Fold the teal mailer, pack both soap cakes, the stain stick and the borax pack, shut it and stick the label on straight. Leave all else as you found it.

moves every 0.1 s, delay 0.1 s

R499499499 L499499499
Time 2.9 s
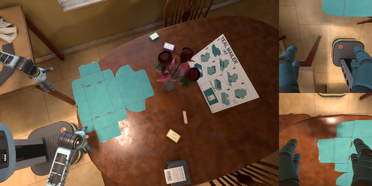C575 R427734243500600500467500594112t519434631i519566631m481566631r481434631e400690172 L357741332500600500533500405112t519566631i519434631m481434631r481566631e284698352

R499497499 L499496499
R499490499e500491501 L499489499e501490500
R499481499e500482501 L500481499e501481500
R499475499e500476501 L500475499e501474500
R499476498e500476500 L499476498e501475500
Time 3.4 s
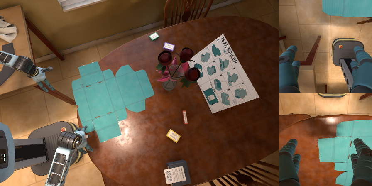C575 R427732243500600500467500594112t519434631i519566631m481566631r481434631e400688172 L357738333500600500533500405112t519566631i519434631m481434631r481566631e284695352

R500483498e500483500 L499483498e501482500
R500492499
hold
hold
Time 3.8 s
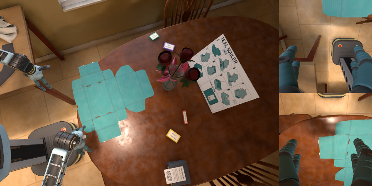C575 R427725243500600500467500594112t519434631i519566631m481566631r481434631e400681172 L357732332500600500533500405112t519566631i519434631m481434631r481566631e284689352

hold
hold
B503504500
B510513501
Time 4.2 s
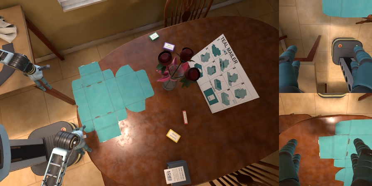C575 R427725243500600500467500594112t519434631i519566631m481566631r481434631e400681172 L357732332500600500533500405112t519566631i519434631m481434631r481566631e284689352

L500500501 B520525503
B529536504
B535543504
B537546504
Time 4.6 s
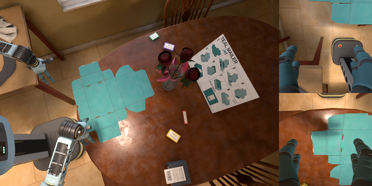C575 R431725257500600500466500594112t519434631i519566631m481566631r481434631e404681184 L361732346500600500533500406112t519566631i519434631m481434631r481566631e288689363

B535543504
B529536504
B520526503
B510513501
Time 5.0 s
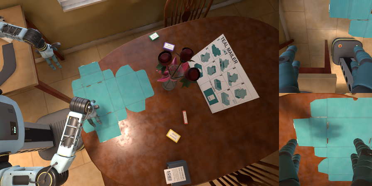C575 R438726281500600499465501594112t519434631i519566631m481566631r481434631e412681206 L367733369500600499534500406112t519566631i519434631m481434631r481566631e293689384

R498498495
hold
hold
hold
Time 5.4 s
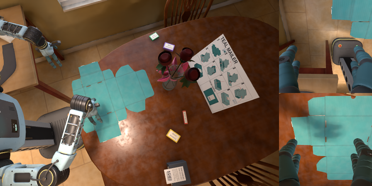C575 R439725281500600500465500594112t519434631i519566631m481566631r481434631e414681210 L368732369500600500534500406112t519566631i519434631m481434631r481566631e294689388

hold
hold
hold
hold
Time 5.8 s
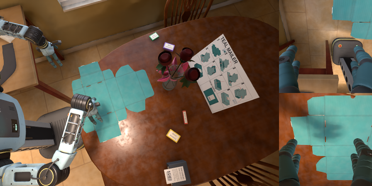C575 R439725282500600500465500594112t519434631i519566631m481566631r481434631e414681211 L368732370500600500535500406112t519566631i519434631m481434631r481566631e294689388

hold
hold
R487507505498490495500t500502500i500498500m500498500r500502500 L517505488t500498500i500502500m500502500r500498500
R474514510495479489500t500512500i500488500m500488500r500512500 L535511477t500488500i500512500m500512500r500488500
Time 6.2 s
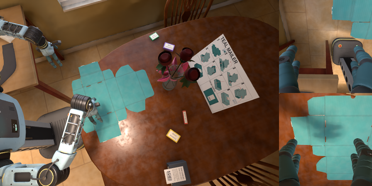C575 R439725282500600500465500594112t519434631i519566631m481566631r481434631e414681211 L368732370500600500535500406112t519566631i519434631m481434631r481566631e294689388

R464521514493471485500 L550516467t500488500i500512500m500512500
R462522515493469484500t500511500i500489500m500489500r500511500 L554518465t500489500i500511500m500511500r500489500
R461523515493468484500t500511499i500490499m500490499r500510499 L555518464t500489500i500511500m500511500r500489500
R460522515493468484500t500511500i500489500m500489500r500511500e498497517 L555518463t500489500i500511500m500511500r500489500e565488485
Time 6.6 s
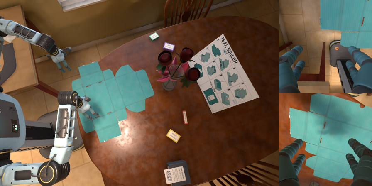C575 R428732287517598495439515578090t519447631i519553632m481553632r481447632e414681213 L384737360499600500534500406090t519553631i519446631m481446631r481554631e310684388

R460522514492468484500t500511500i500489500m500489500r500511500 L555518463t500489500i500511500m500511500r500489500
R460522514493468484500t500512500i500488500m500488500r500512500 L555518463t500489500i500511500m500511500r500489500
R460522514493468484500t500512500i500489500m500489500r500511500 L555518464t500489500i500511500m500511500r500489500
R461523515493468484500t500512500i500489500m500489500r500511500 L555518464t500496500i500510500m500510500r500490500
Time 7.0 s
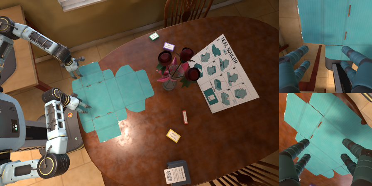C575 R416740292538593496420535549063t519462631i519541631m481541631r481459631e413680219 L402744349498600500535501406064t519539631i519459632m481459632r481541632e331681383

R461523515493468484500t500512500i500488500m500488500r500512500 L555517464t500496500i500504500m500504500r500496500
R461523514493468484500t500512500i500488500m500488500r500512500 L555517463t500499500
R460523514493468484500t500511500i500488500m500488500r500512500 L555518463t500493499i500508499m500508499r500492499e551511453
R460524514493468483500t500506500i500489500m500489500r500511500 L554519464t500499499i500501499m500501499r500499499
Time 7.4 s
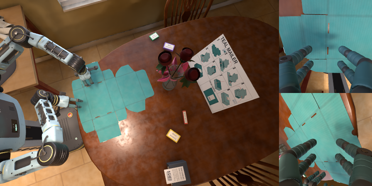C575 R403747298555584506417553514035t519476631i519528632m481528632r481472632e411680229 L420750337498600500535500406053t519534631i519465632m481465632r481535632e350683371

R461528516493469483500t500504500i500494500m500494500r500506500 L551525467t500494499i500509499m500509499r500491499
R463533517494471482500i500498499m500498499r500502499 L544532471t500502500i500498500m500498500r500502500
R472536517496479484500t500506499i500493498m500493498r500507498 L529536480r500502500
R482535515499488487500t500501500i500498500m500498500r500502500 L515535489
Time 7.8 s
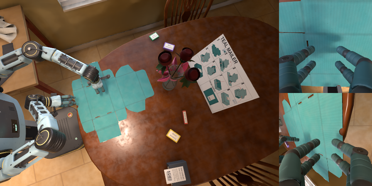C575 R391757303566572521430569482022t519482631i519520631m481520631r481480631e405682243 L437758327498600499535500406045t519531631i519470631m481470631r481530631e365689354

R491527510501495492500t500499500 L505529496i500498500m500498500
R496520505 L501524499
R499514501e500514502 L499520499
R500511499e504515497 L499517499
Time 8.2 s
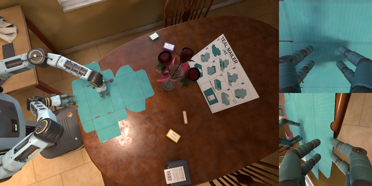C575 R388766307571566526439576477020t519482631i519518631m481518631r481482631e399688253 L439768325499600500534500406050t519533631i519467631m481467631r481533631e368696348

R500507499e504514496 L499512499
R500504499e503507497
hold
Lt500501501
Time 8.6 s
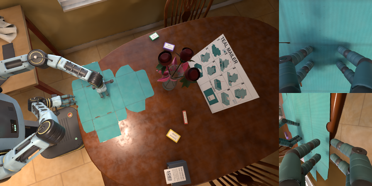C575 R388768307571566526439576477021t519482631i519518631m481518631r481482631e400692253 L439770325500600500535500406050t519532631i519467631m481466631r481533630e368697347

Lm500501501r500501501
Li500501501
R504500501 Lt500502501
R509501502 L499511500r500501501
R513501502
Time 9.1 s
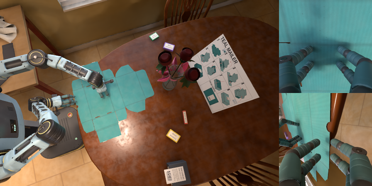C575 R389768307571566526438575477021t519482631i519518631m481518631r481482631e400692252 L439770325500600500535500406050t519532631i519467631m481467631r481533631e368697347

R513501503 Lm500501501
R509499502501501499500
R505495501502501495500
R504493501504501491500 Lt500502500
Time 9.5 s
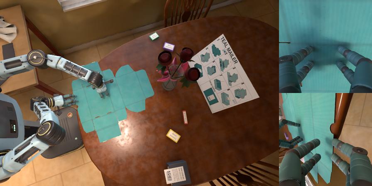C575 R391768308571565526439576478022t519482631i519520632m481520632r481482631e401691251 L439770325500600500535500406050t519533631i519467631m481467631r481533631e368697347

R502492500504500489500i500497499m500497499
R502491500504500488500i500495499m500495499
R502490500504500489500
R504488501504500491500i500494499m500494499
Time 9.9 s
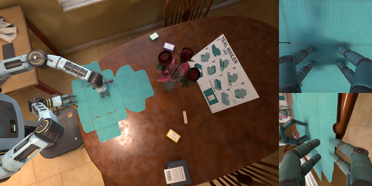C575 R391766307578556528447583481024t519482631i519522632m481522632r481482631e399691254 L439770325500600500535500406050t519533631i519467631m481467631r481533631e368697347

R506486501503500493500i500493499m500493499
R509484502i500492498m500492498
R512482504 Lt500502501m500500501
R516480505501501498500i500492498m500491498
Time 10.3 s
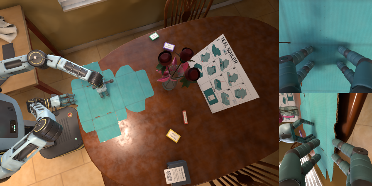C575 R392761308581550530453587483023t519482631i519520632m481521632r481482631e398690255 L439770325500600500535500406050t519533631i519467631m481467631r481533631e368698347

R520480506i500492498m500492498
R523481508
R526483508
R528486509500500500500i500498500m500498500
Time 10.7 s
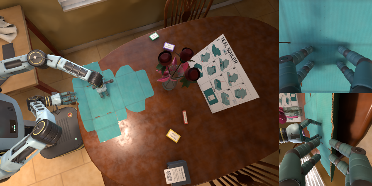C575 R397754310582549530453587484016t519482631i519514630m481514630r481482631e400685252 L439770325500600500535500406050t519533631i519467631m481467631r481533631e368697347

R529488510499500502500i500500501 Lt500503500
R531492510498500504500i500501501m500501501
R532495511498500506500i500503501m500502501
R532500511498500507500i500503501m500503501 Li500499500
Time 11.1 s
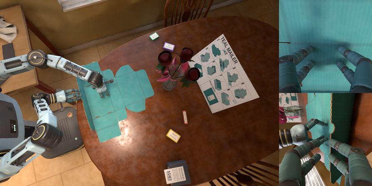C575 R406750313580552529451585482016t519482631i519513630m481513630r481482631e402681248 L439770325500600500535500406050t519533631i519467631m481467631r481533631e368697347

R531504511497500508500i500504501m500503501
R530508510497500508500m500504501
R528511509497500508500i500503501m500504501
R526514508497500508500m500505502
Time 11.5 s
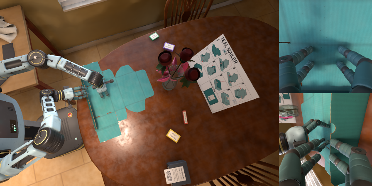C575 R415752316575560527443580480019t519482631i519516631m481515630r481482631e405681243 L439770325500600500535500406050t519533631i519467631m481467631r481533631e368697347

R524517507497500509500 Lt500502500
R519515506498500507500i500503501m500504501
hold
R501501500499500503500 Li500499501m500500501
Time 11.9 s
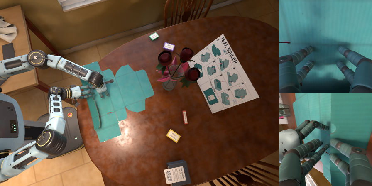C575 R422756318569568525436574478019t519482631i519517631m481517631r481482631e406684241 L439770325500600500535500406051t519534631i519467631m481467631r481533631e368697347

R491492496499500503500i500503501
R480486492499500503500i500504501e499486496 Lm500500501
R471483489m500504502 Lt500500501
R467483488499500501500m500503501 Lr500501501
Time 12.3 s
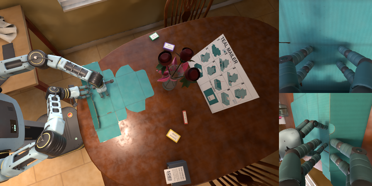C575 R418753317567570524434571477020t519482631i519518631m481519631r481482631e407682240 L439770325500600500535500406051t519534631i519467631m481467631r481533631e368697347

R467481488
R475482480502503505500i500499500
R488487464506509514500m500499500
R499492448510516522500m500497499
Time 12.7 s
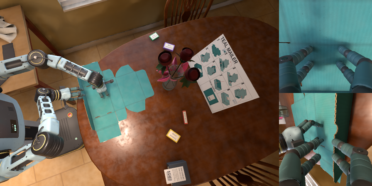C575 R408747312565572524431569478022t519482631i519520631m481522632r481482631e406678239 L439770325500600500535500406051t519534631i519467631m481467631r481533631e368698347

R506496438512519527500i500498500
R507497435513520528500
R507497435513521528500e505509408 Lt501500500i500501500r500502501
R505498446510517524500m500499500
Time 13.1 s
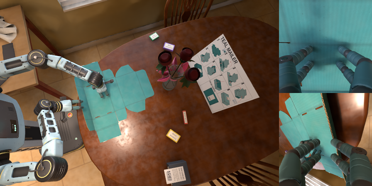C575 R409746292547585524412548502020t519482631i519518631m481519631r481482631e413679216 L439770325500600500535500406051t519534631i519466631m481466631r481532631e368698347

R503498466506511515500
Li500501500
Lt500500499
R500501500500501501500 Lm500502501
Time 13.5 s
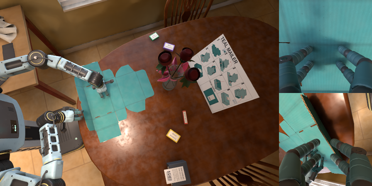C575 R410746281535590526407531517020t519482631i519518631m481518631r481482631e412681196 L439770325500600500535500406051t519533631i519466631m481466631r481532631e368698347

Lm500502500r500503500
hold
R500501499500501502500 Lt500500501i500501500
R501503490504506509500 Lr500503501
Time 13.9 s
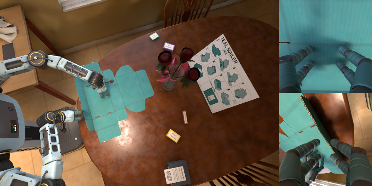C575 R410746281535590525406531518020t519482631i519518631m481518631r481482631e412681195 L439770325500600500535500406051t519533630i519467631m481467631r481533631e368698347

R503506480508513518500
R505509471511518525500
R506510467513520528500 Lt499500500i500501500
R506510467513520529500
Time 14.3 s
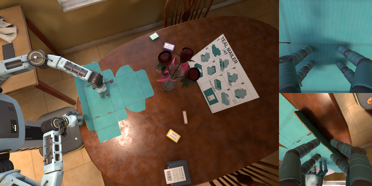C575 R410748274520593530406510533020t519482631i519518631m481518631r481482631e410685186 L439770325500600500535500406050t519533631i519467631m481467631r481533631e368698347

R505511467513521529500
R505511467513521529500
R505511467513521529500 Lt500500501i500502501m500502501r500504501
R505511467513520529500
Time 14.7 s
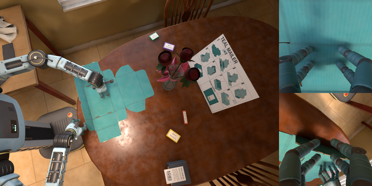C575 R411751263497591542419473553020t519482631i519518631m481518631r481482631e401692168 L439770325500600500535500406051t518533631i519467631m481467631r481533631e368698347

R505511467513520528500
R504511467513520528500
R504512469513520528500 Lr500504501
R506516474512519528500
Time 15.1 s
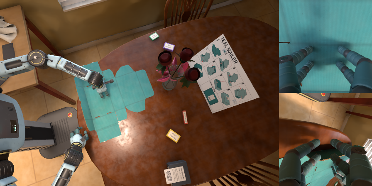C575 R412754252481579558447442562020t519482631i519518631m481518631r481482631e389696156 L439770325500600500535500406050t518533631i519466631m481466631r481532631e368698347

R510521483511518525500
R518526502508512518500 Lm500503500
R526527519504507509500e529507522 Li500503500r500505501
R535520531e539509533
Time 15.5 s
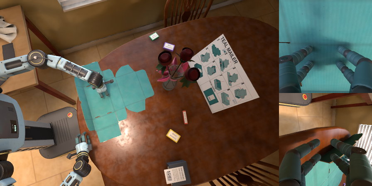C575 R416761248474565571477424560020t519482631i519518631m481518631r481482631e384698153 L439770325500600500535500406050t518533631i519466631m481466631r481532631e368698347

R541511536e539505536
R540502542
R535498548
R530497554 Lr500505501
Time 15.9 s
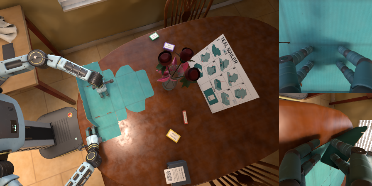C575 R428765260473564572479423560020t519482631i519518631m481518631r481482631e397700164 L439770325500600500535500406050t518533631i519467631m481467631r481533631e368698347

R523497556
R507497555m500501500
R488495552e515499530 Lt500501500m500503501
R470492547i500502500e510492520 Li500503500
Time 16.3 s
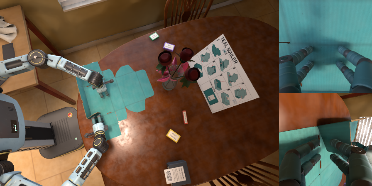C575 R435764278473564572478424561018t519482631i519516631m481518631r481482631e407703179 L439770325500600500535500406050t518533631i519467631m481467631r481533631e368698347

R461489539i500503500e507487513
R469491526 Lr500505501
R485496511 Lr500505501
R508503495
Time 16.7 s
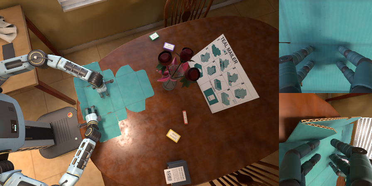C575 R424761290474565572478424561021t518482631i519518631m481518631r481482631e410699184 L439770325500600500535500406050t518534631i519467631m481467631r481533631e368698347

R525509482
R535510472 Lt500499500
R535510465 L499507499m500503500
R522505458i500499500e491502481 L499486499
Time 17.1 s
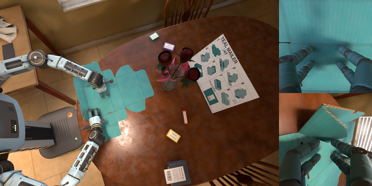C575 R431763284474565572478424561021t519482631i519519631m481518631r481482631e409701183 L439770325500600500535500406050t518534631i519467631m481467631r481533631e368698347

R507500452 L499461500
R499490448499500500500 L499435500i500501500m500501500r500503500e496464507
R499482446498500499500 L497425499i500499500m500498500r500498499
R504476447497499499500 L497444500i500498500r500496499
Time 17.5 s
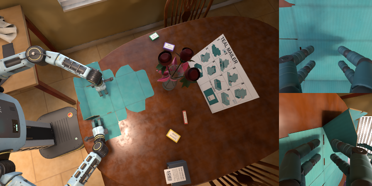C575 R435762268474565572479424561020t519482631i519518631m481518631r481482631e404701174 L440757325500600500534500406048t518533631i519469631m481469631r481537632e367692349

R507477452497499499500
R507483467 L499491501
R503491483
hold
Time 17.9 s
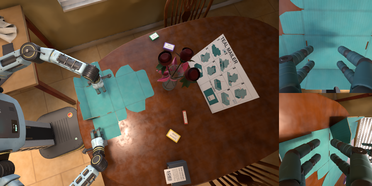C575 R438756253475567570477426563020t519482631i519518631m481518631r481482631e398698165 L439747325500600500535500406049t518533631i519468631m481468631r481534631e367685350

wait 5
R498499501 L498500501
hold
hold
hold
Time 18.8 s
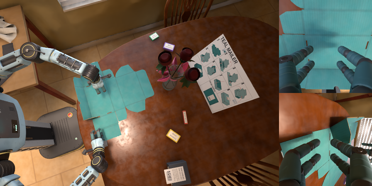C575 R437755253474567570477426563020t519482631i519518631m481518631r481482631e397698164 L439747325500600500534500406049t518533631i519467631m481468631r481534631e367685350

hold
B506500500
B516500500
B528500499
B538500498
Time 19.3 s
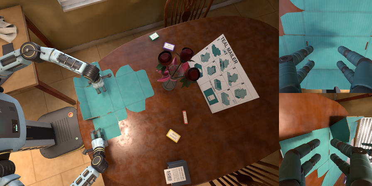C575 R439755253475567570477426563020t519482631i519518631m481518631r481482631e400698165 L441746326500600500534500406049t518533631i519467631m481468631r481534631e369685351

B545500498
B550500499
B553499499
B552499498
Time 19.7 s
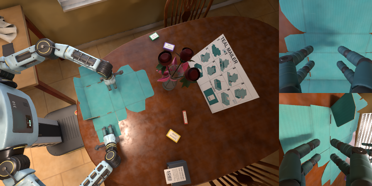C575 R457755259474567570478426563020t519482631i519518631m481518631r481482631e416698171 L459747332500600500534500406049t518533631i519467631m481468631r481534631e386685356

B548500498
B542500499
B534500499
B523500499
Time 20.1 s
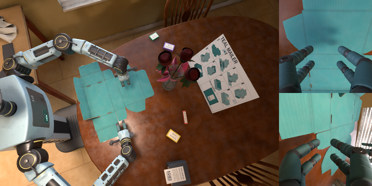C575 R476755265475567570478426563020t519482631i519518631m481518631r481482631e434698177 L478747338499600500534500406049t518533631i519467631m481468631r481534631e405685363

B512500499
L496498500
hold
hold
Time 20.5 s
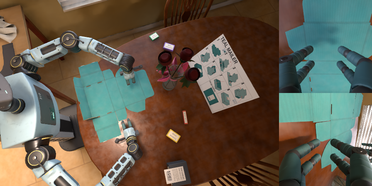C575 R482755267475567570478426563020t519482631i519518631m481518631r481482631e440698179 L484747340500600500533500406049t518533631i519467631m481468631r481534631e412685366

hold
hold
hold
hold
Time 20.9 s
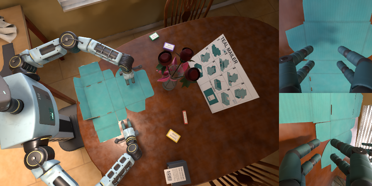C575 R482755267475567570478426563020t519482631i519518631m481518631r481482631e440698179 L484747340500600500533500406049t518533631i519467631m481468631r481534631e412685365

hold
hold
R492500505 L478506495
R486502509501499500500 L456512489
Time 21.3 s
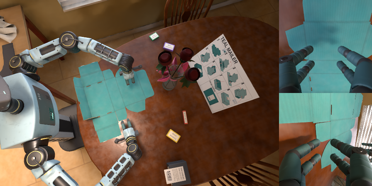C575 R481755267475567570478426563020t519482631i519518631m481518631r481482631e440698179 L484746340500600500533500406049t518533631i519467631m481468631r481534631e412685365

R482506512 L438516485
R483510513502499500500 L432519484e473495538
R487515510 L437527485499499500500
R492519507 L447535487
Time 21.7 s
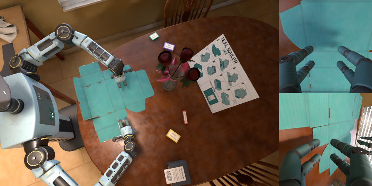C575 R477757270474566570477425562020t519482631i519518631m481518631r481482631e440699179 L468751336501600500533500406049t518533631i519467631m481468631r481534631e404684377

R496519504 L464539491
R498516503 L480538495
R498513502 L492531499500500501500
R499512502 L497524500
